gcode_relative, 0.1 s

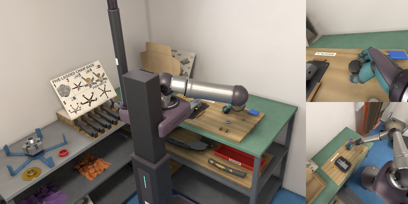R 622 -57 834, 10 70 -71, 99 -14 -1, 44, tips 15 6 124, 15 88 125, 6 43 74, -10 40 66, -22 39 59. Base. Camera -884 -801 1853, 63 60 -49, 64 -76 -9

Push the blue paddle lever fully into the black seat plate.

G91 G1 X0.0 Y0.0 Z0.0 A0.0 B0.0 C0.0 S40.1
M100 (thumb) 0.0 5.4 0.0
M100 (index) 0.0 -6.0 0.0
